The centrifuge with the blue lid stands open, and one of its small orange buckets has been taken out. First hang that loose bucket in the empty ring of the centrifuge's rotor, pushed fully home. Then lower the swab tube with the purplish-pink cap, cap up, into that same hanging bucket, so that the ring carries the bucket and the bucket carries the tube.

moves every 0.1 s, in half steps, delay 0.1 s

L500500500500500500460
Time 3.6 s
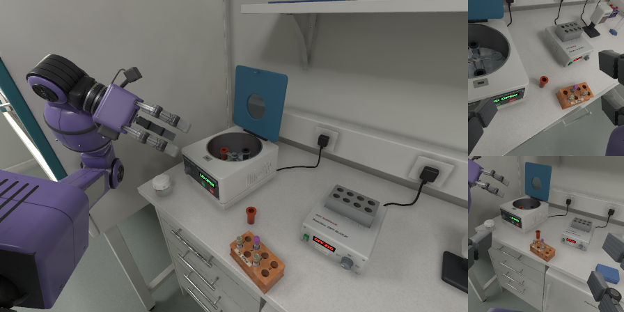C534 R491539237522527594595516474128e434552113 L466562361580559509539459417128e397603384

L515498499493502508460e486472507
L538492496483502520460e472428519
L562490494476498531500e468378526
L579490492473490539500e492342527
L487500509496498497460
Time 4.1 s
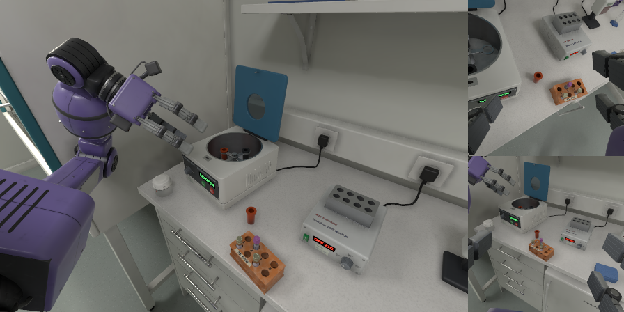C534 R493540236521526594595516474128e434552113 L472561360574567504542458420110e393593386

L495500507496500497460
L496502509495500498460
L496500509496500500460
R494498506
hold
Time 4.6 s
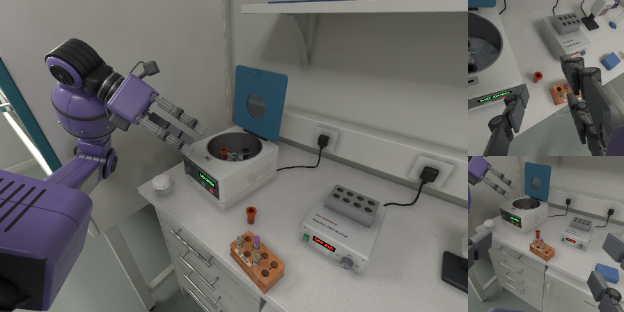C534 R492540236521526594595516474128e434552113 L471561361575567502542456421044e393594386

Le517506502
Le527510504
hold
L503500496500500500500
hold
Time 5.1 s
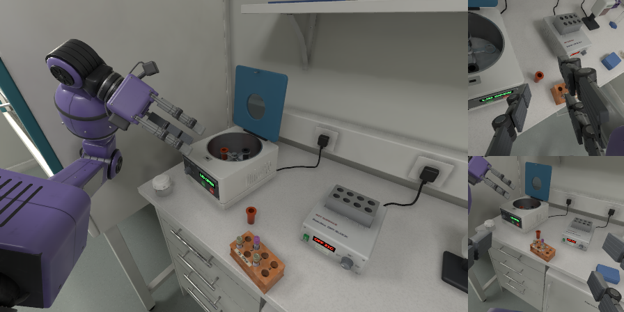C534 R491539237522527594595516474128e434552113 L471561361575566502542456421045e397595387

hold
hold
L508502498498506488500e485526488
L517504493495512478500e467550477
L519508492494516472500e466568466
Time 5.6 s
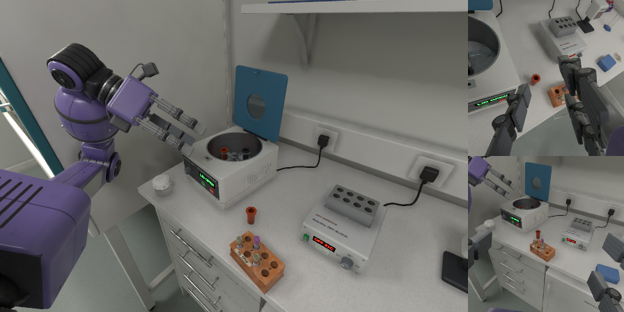C534 R491539237522527594595516474128e434552113 L472561360579562499536452420045e395597386

L520510491492518468500e473578458
L524512490490518469500e493586456
L524514490490516473500
L515510494493510483500
hold
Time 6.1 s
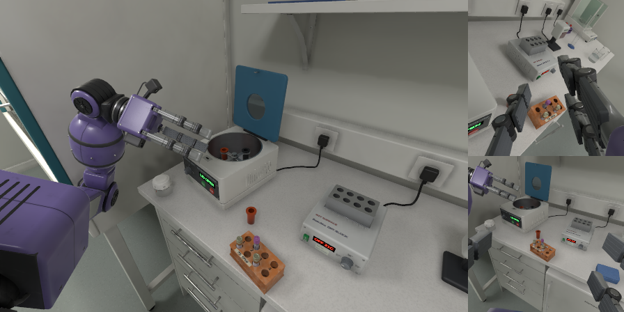C534 R491539237522527594595516474128e434552113 L478565358590539482510440421045e391618375

hold
hold
L522518507502500492500
L548538513504498482500
L567548519503494480500
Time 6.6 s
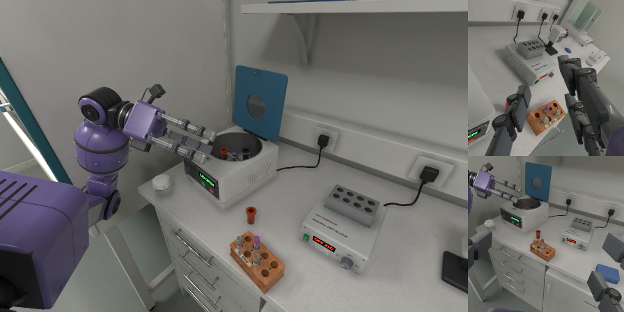C534 R491539237522527594595516474128e434552113 L481567359592533482506440420045e393623372

L579548521502490487500
L589540519499484503500e542518494
L589532514495478516500e550476530
L575520510491474530500e550436564
L555510505487472539500e552404581
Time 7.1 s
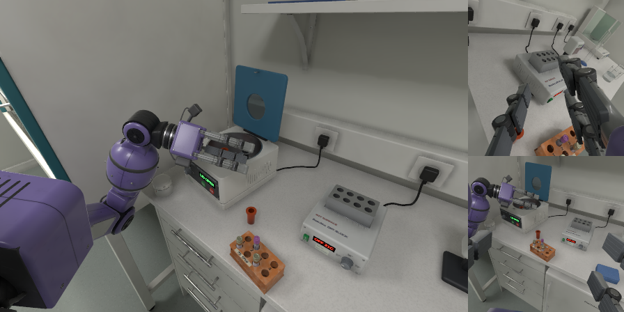C534 R491539237522527594595516474128e434552113 L504578363594535494518439423045e403632367

L538506500486470541500e553388578
L526508498486470541500
L518512495485472540500
L511516494483472541500e534384543
L503524494482470539500e516380535
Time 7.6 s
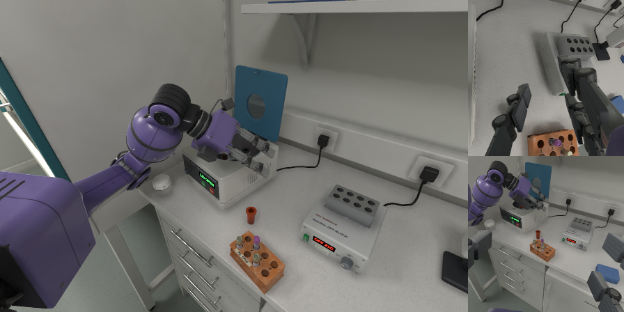C534 R491539237522527594595516474128e434552113 L513581362573568510560445442045e417603385

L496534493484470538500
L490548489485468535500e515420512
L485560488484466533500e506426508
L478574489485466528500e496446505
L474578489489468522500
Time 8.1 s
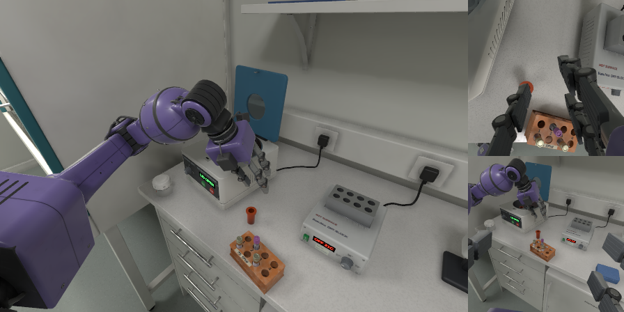C534 R491539237522527594595516474128e434552113 L511594360540590516590465473045e421576391

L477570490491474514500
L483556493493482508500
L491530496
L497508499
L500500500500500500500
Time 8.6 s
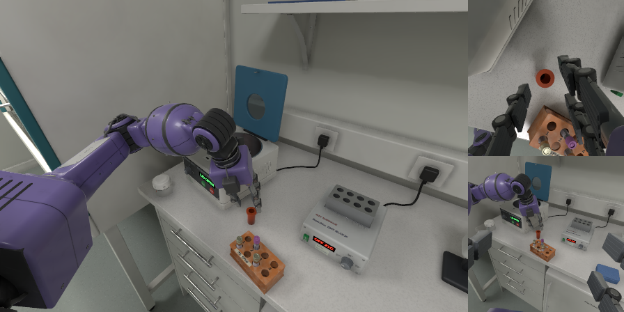C534 R491539237522527594595516474128e434552113 L506609358528594516596473491045e420575391

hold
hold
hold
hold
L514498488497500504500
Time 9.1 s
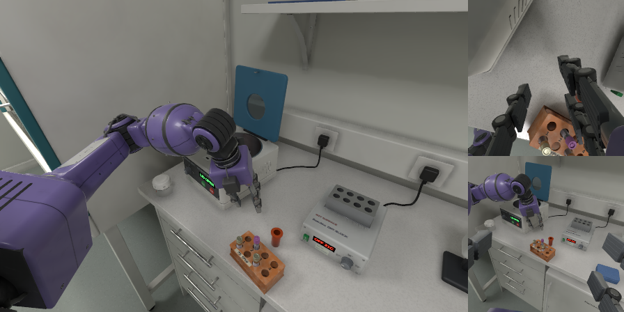C534 R491539237522527594595516474128e434552113 L506609358528595516596473491045e420575391

L527498474493500508500
L537498467491502509500
L539498466491502509500
L531496472493500508500e528360472
L520494483492500506500e513328448
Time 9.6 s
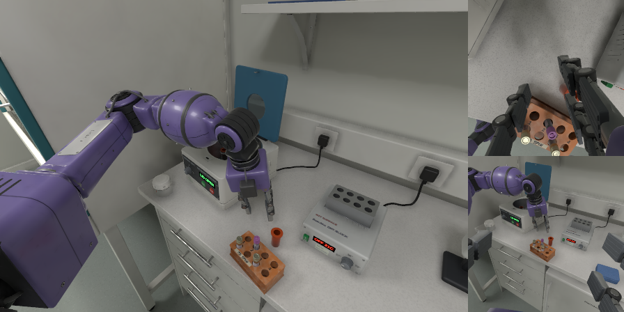C534 R491539237522527594595516474128e434552113 L513609352521597511598480492045e429556389

L516494487e510358443
L511498490e512434467
Le503490494
L503502501
hold
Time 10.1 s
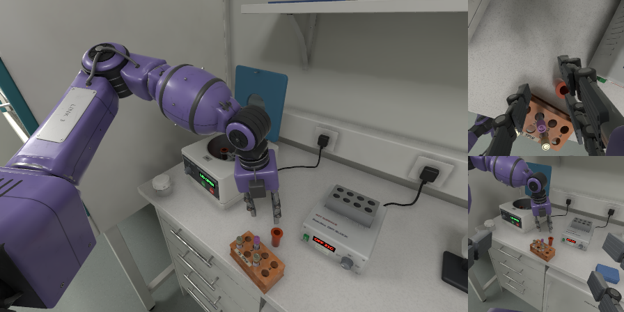C534 R491539237522527594595516474128e434552113 L516608349518598508598482493045e431528379

L505498497499500503500
L514498493496500509500
L526504489493500517500
L536512483491500521500
L536524479490500519500
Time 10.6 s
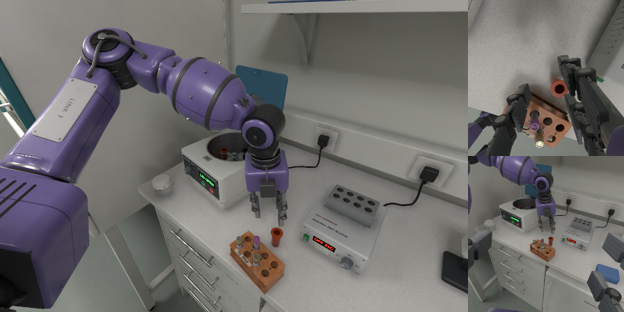C534 R491539237522527594595516474128e434552113 L520608347509599505599491493045e438521373

L526542484493500513500
L514548493497500506500e540518490
L504538500e518526509
L499524503
hold
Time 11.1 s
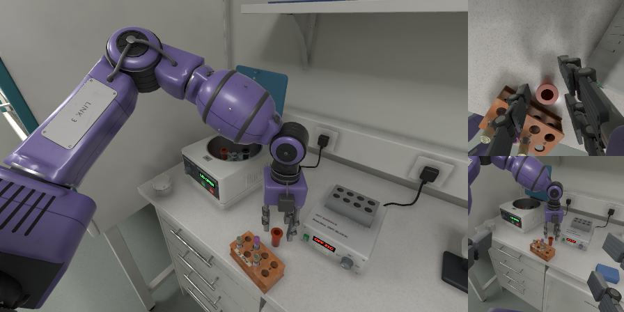C534 R491539237522527594595516474128e434552113 L526618344500600500600500493045e452520365

L499502498
hold
hold
hold
L498498501498500501482
hold
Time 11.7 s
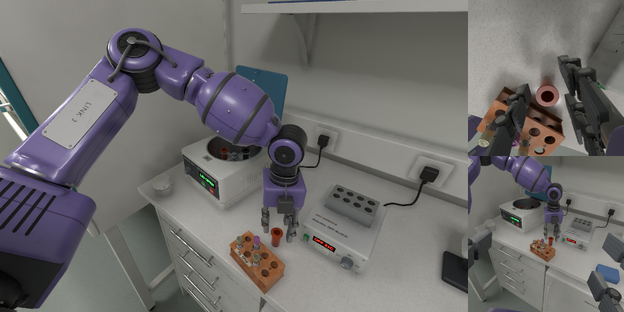C534 R491539237522527594595516474128e434552113 L525619344500600500600500493045e452521366

hold
hold
hold
hold
hold
L500500500500500500495
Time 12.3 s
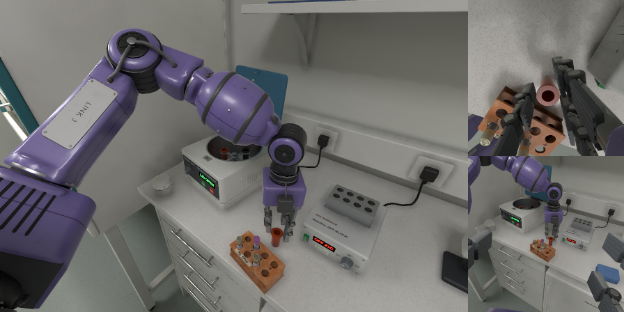C534 R491539237522527594595516474128e434552113 L525619344500600500600500493030e452521366

hold
hold
L500482500500498500500
L500462500
L500442500500496500500
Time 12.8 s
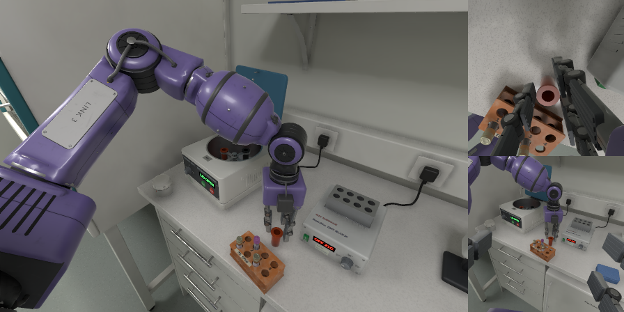C534 R491539237522527594595516474128e434552113 L525618344500600500600500494030e452521366

L498426501500494500500
L497412504501494502500
L496404509503492501500
L492404520504488498500
L486410534504482498500
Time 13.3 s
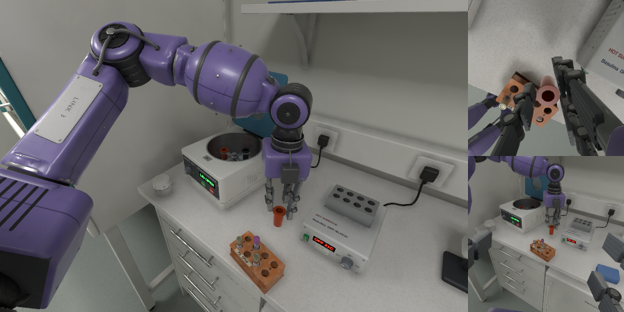C534 R491539237521526594595516474128e434552113 L525596345501600500600499500030e445518368

L476424553505476497500
L469438570508474494500
L465458584509470491500
L463476592509468491500
L462492595509468491500
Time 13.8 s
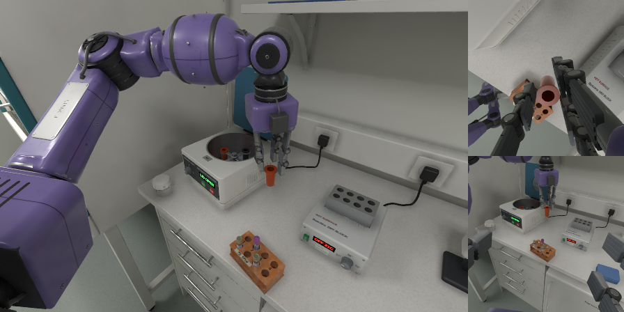C534 R491539237521526594595516474128e434552113 L518576361507600506597492522030e432524377

L464500594509468491500e493644556
L464504594509468491500e495630537
L460504596509468491500e475586520
L457504595508468489500e461550512
L461508593506468490500e456530507
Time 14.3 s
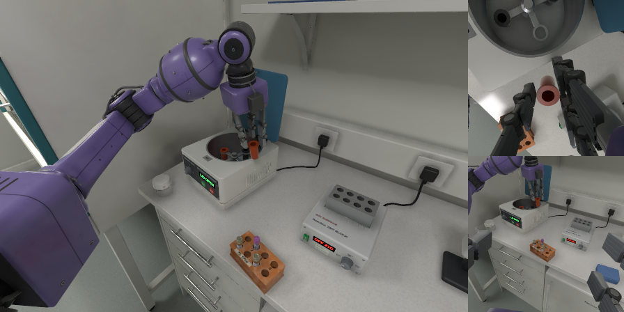C534 R491539237521527594595516474128e434552113 L508575387515598514585480549030e427558390

L474530579496476500500e465502503
L489554560486484512500e481478499
L502560538482492517500e500466496
L508554519482496517500e520464494
L507542510484498513500e521466493
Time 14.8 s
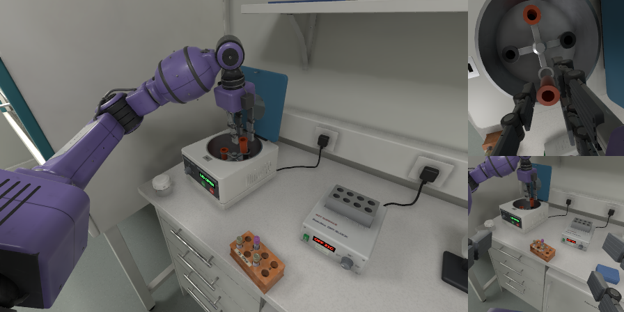C534 R491539237522527594595516474128e434552113 L503585405508599509575488565030e421557390

L506530506489500508500e515474494
L502516504
L503504501498500501500
L500500500
hold
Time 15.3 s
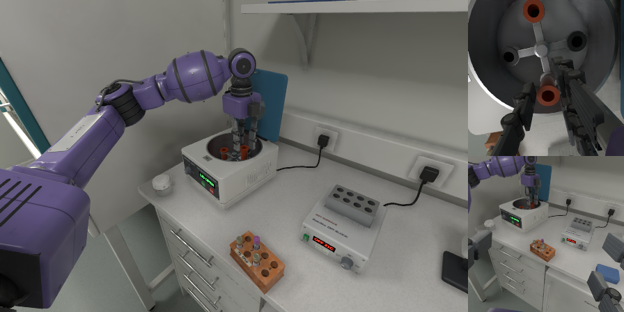C534 R491539237522527594595516474128e434552113 L504592407500600500575500566030e424551389

hold
L502504499500502500500
L504508498
L504510500
L504510500500502500500
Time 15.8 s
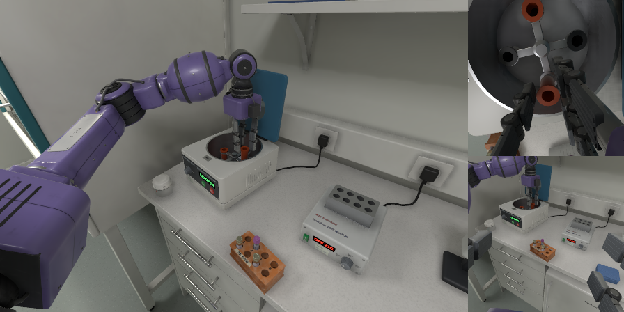C534 R491539237522527594595516474128e434552113 L505593407500600500575500566030e425551389

L504508500
L502508499
L500506500
L500506500
L500506500
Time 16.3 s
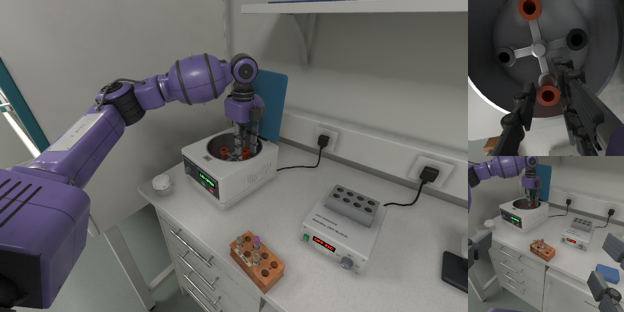C534 R491539237522527594595516474128e434552113 L505596407500600500576500565030e425551389

L500506500
L500506500
L500506500
L500506500
hold
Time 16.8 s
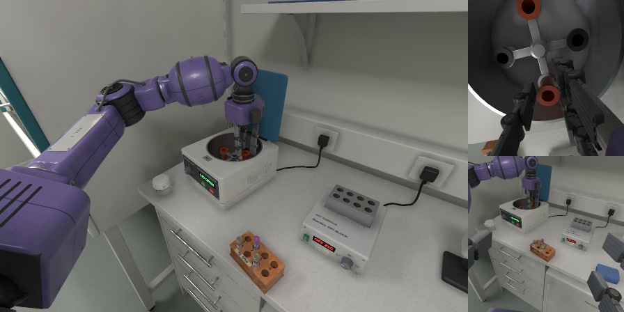C534 R491539237522527594595516474128e434552113 L505597407500600500576500565030e425551389

hold
hold
L500518500
L500536500
L500542500
L500538500
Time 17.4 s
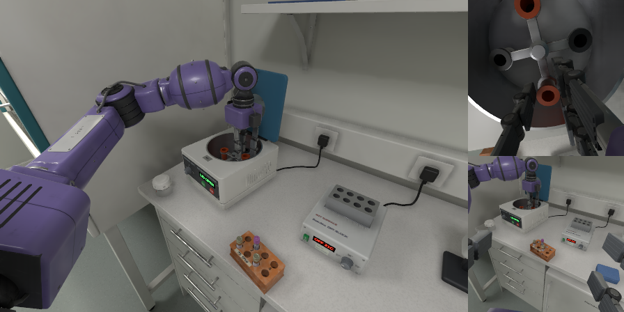C534 R491539237522527594595516474128e434552113 L505602407500600500576500565030e424552389

L500522500
L500506500500500500510
L500500500499500498506
hold
L500500500500500500500
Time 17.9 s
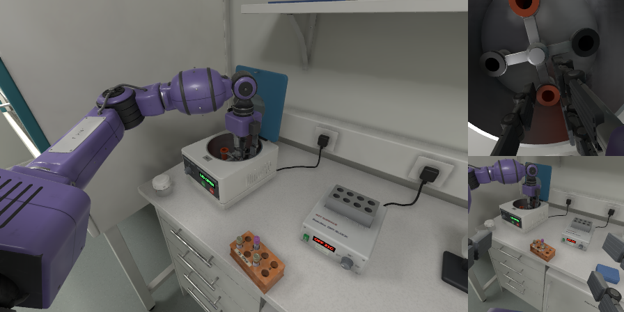C534 R491539237522527594595516474128e434552113 L505607407500600500576500565030e423554389

hold
hold
L500498500
L500492500
L500486500500502500500
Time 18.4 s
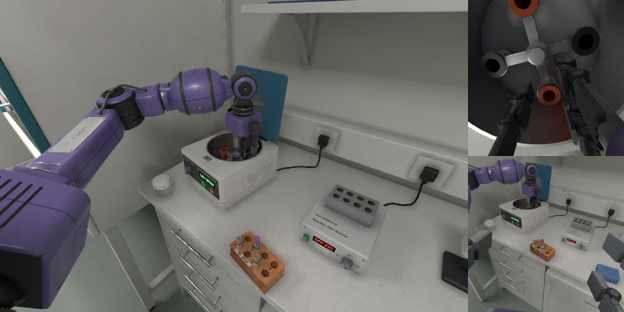C534 R491539237522527594595516474128e434552113 L505607407500600500576500565036e423554389

L501490502500508500500
L501498502500512500500
L500500500500510500500
L500500500
hold
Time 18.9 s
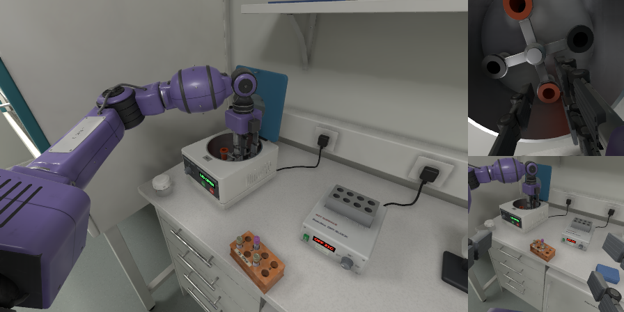C534 R491539237522527594595516474128e434552113 L505605407500600500580500560036e424554389

L500500500500500500479
hold
hold
hold
hold
hold
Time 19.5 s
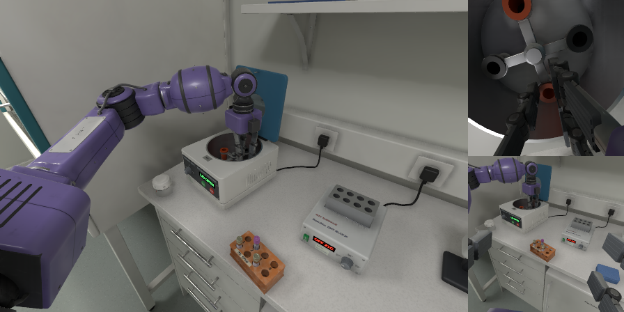C534 R491539237522527594595516474128e434552113 L505605407500600500580500559014e424554389

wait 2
L500502500
L500508500
L500512500
L500512500
L500514500
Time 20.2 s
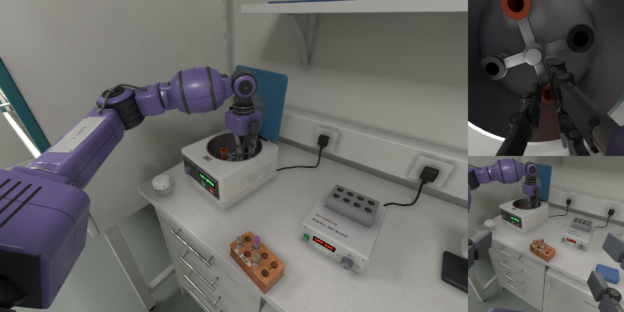C534 R491539237522527594595516474128e434552113 L505606407500600500580500559015e423554389

L501520502
L501524502
L501528502
L501532502
L500536500
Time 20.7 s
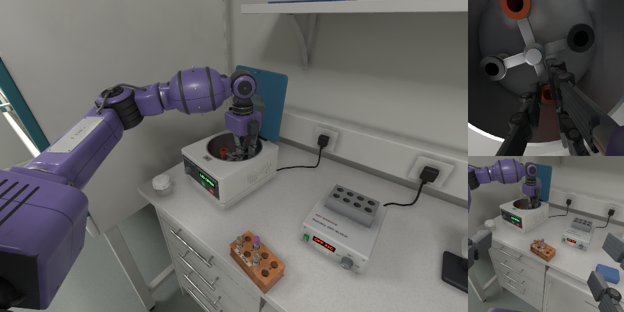C534 R490539236522526594595516474128e434552113 L505606407501600500580499559015e424554389

L504504503500500500500
hold
L503504501
hold
hold
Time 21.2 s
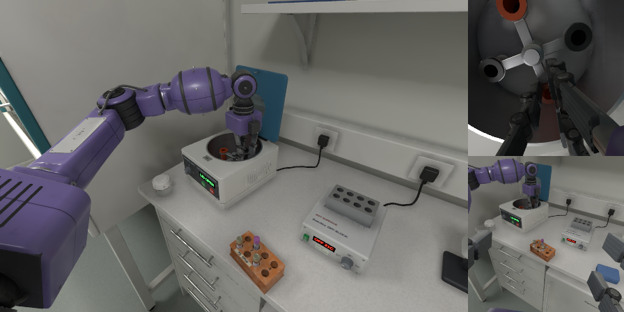C534 R491539237522527594595516474128e434552113 L506606407501600500581500559014e423554390

hold
L500484500501500502500
L500462500501500502514
L500448500
L499450498
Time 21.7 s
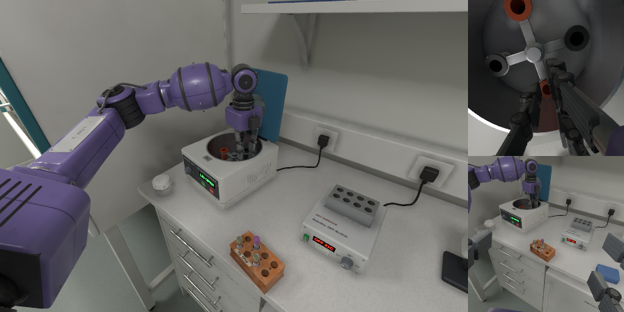C534 R491539237522527594595516474128e434552113 L506602407500600500581500559015e424553389

L500458500
L501468502
L500482500
hold
hold
